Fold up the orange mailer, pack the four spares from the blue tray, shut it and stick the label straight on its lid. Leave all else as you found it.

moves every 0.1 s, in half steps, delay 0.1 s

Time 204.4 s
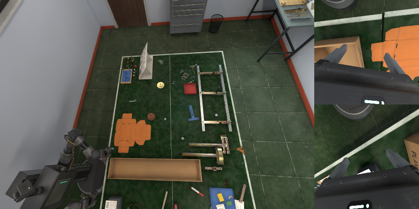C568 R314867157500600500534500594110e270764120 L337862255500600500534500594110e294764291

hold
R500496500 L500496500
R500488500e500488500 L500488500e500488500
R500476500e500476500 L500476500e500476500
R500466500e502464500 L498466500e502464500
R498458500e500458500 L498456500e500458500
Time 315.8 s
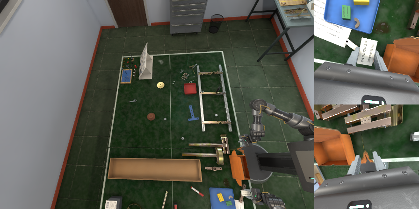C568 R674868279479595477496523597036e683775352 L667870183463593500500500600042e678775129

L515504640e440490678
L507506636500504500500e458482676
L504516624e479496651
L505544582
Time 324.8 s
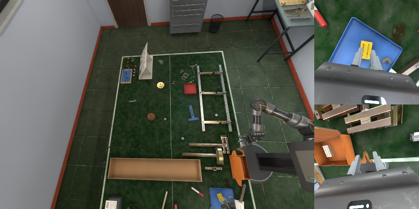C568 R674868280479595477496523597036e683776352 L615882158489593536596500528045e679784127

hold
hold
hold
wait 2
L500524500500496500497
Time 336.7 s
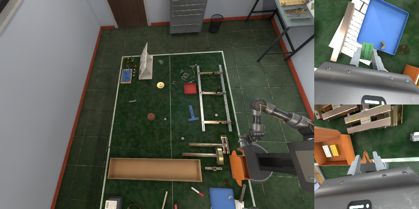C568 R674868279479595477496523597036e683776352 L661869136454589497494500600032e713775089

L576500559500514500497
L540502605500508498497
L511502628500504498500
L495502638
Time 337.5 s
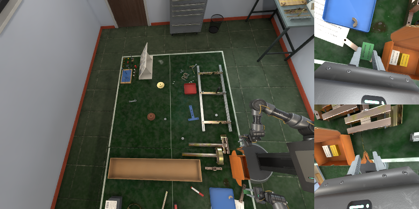C568 R674868280479595477496523597036e683776352 L667870182454589501501500600032e675774136

L495500634e454484682
L495500634500500500497e478494661
L497502634e492494654
L497500634500502500500e505490638
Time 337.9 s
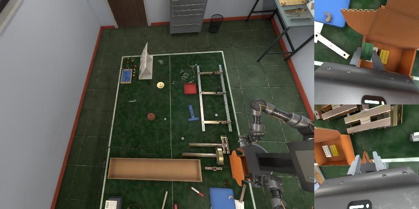C568 R674868280480595477496523597036e683776352 L666870213454589500501500600032e669771171

L497500632e512500622
L497508630e518514611
L496518618e521526595
L499546576e514544562
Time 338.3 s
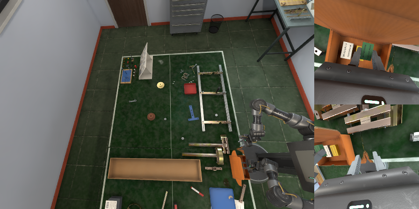C568 R674868280479595477496523597036e683776352 L665873239455589500502501600032e672774195

L499574532502502500500e509564524
L500584504e504576498
L498576496e503580484
L500560496500500502497e503570482
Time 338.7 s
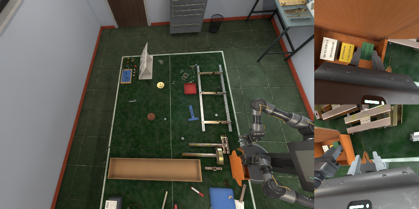C568 R674868279479595477496523597036e683776352 L665887241455589501503500600032e673788197

L500544498500500502509e505558484
L502522498
hold
L500500498
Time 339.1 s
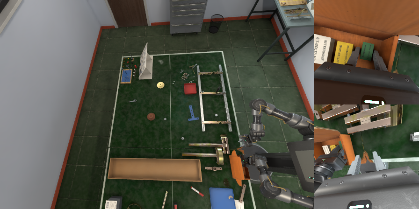C568 R674868280479595477496523597036e683776352 L665893241454589501503500600041e674796195

L500496500
L500466500
L500430500
L500400494e486404503
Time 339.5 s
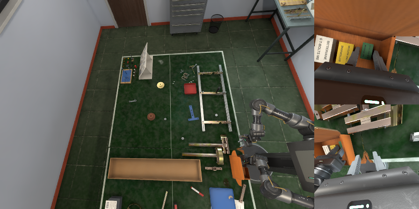C568 R674868280480595477496523597036e683776352 L665884241454589501503500600041e673791195

L501390480e490378502
L504420440500498498500e489390472
L506464396e484434433
L505492370e482468403
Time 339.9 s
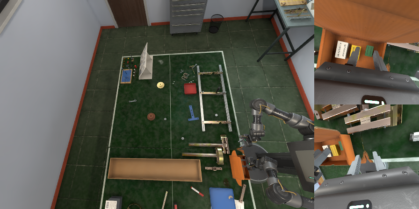C568 R675868280479595476496523597036e683776352 L666870230454589501502500600041e671770189

L505500364500498498500
L505500368500496496500
L505500370
L507500372500498498500
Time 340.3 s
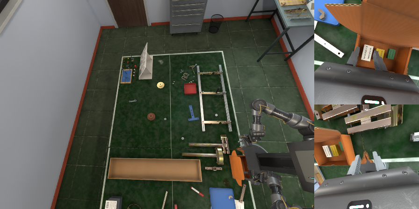C568 R674868280480595477496523597036e683776352 L667870202456590500501500600041e669769163

L507500370500498498500e528514333
L505500368500498498500e549522316
L505500368500498498497e571524309
L507500368500498498500e603532306
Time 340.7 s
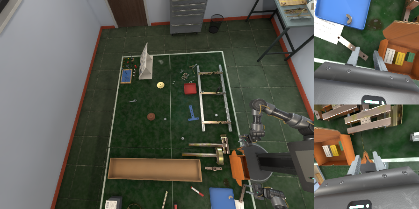C568 R674868280480595477496523597036e683776352 L668870175458591500499500600041e679773126

L501500374500496498500e622534326
L478502389502490492500e607514372
L445504416501482486497
L413504469503476480497
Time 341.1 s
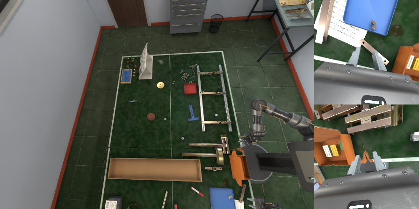C568 R675868279479595477496523597036e683776352 L662871150464593498490499599035e699776100

L393506520503470476497
L384508548503468474500
L394506550503470476497
L435502530501482484497
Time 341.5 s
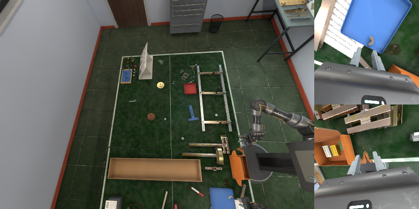C568 R674868280480595477496523597036e683776352 L641872158481598495471499596032e684775117

L476498509
L498498498
L502498498500500502500
hold
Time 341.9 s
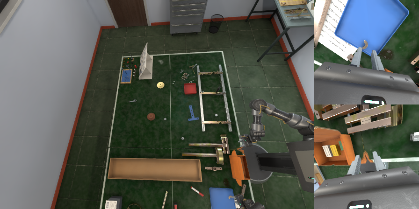C568 R675868279479595477496523597036e683776352 L639872159484598494468500595029e682775121

hold
hold
hold
hold
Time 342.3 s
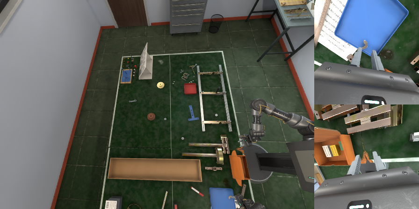C568 R674868280479595477496523597036e683776352 L638872159483598494468500595029e682775120

hold
hold
L498502498
hold
hold
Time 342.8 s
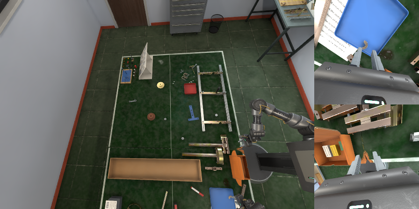C568 R674868280479595477496523597036e683776352 L638872159483598494468500595029e682775120

hold
L500532498500490500500e494516510
L500562498500482500500e493536514
L500578498500482500500e491550520
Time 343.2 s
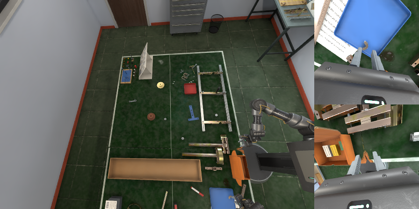C568 R674868280479595477496523597036e683776352 L638881159484598493461500592029e681779122

L498572498500488500500
L498558498
L500544500500498502497
L500528500500500502497
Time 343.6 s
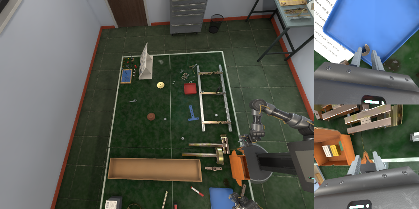C568 R674868280479595477496523597036e683776352 L638892158484598492457500590026e680787125

L502518502
L500508500500500500497
L500502500
L500498500500500500497
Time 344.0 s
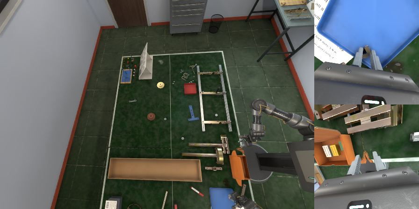C568 R674868280480595477496523597036e683776352 L638894158484598492457500590023e680789126

hold
L500500500500500500497
hold
L500500500500500500497
L500498500500500500497
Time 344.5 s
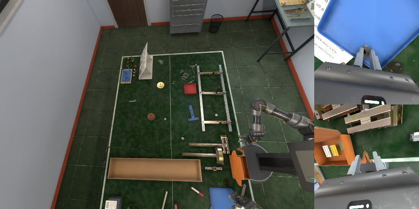C568 R674868280479595477496523597036e683776352 L638894158484598492457500590019e680789126

L500488500500500500497
L500474500500500500497
L502450500500500500497
L502436500500500500497
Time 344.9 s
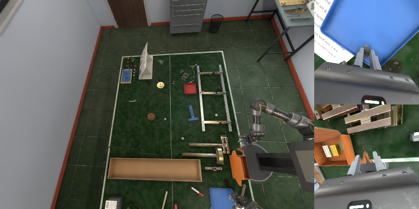C568 R674868280480595477496523597036e683776352 L638886158484598492457500590019e680786124

L500452500500500500497
L500482500500500500497
L500498500500500500497
L500500500500500500497
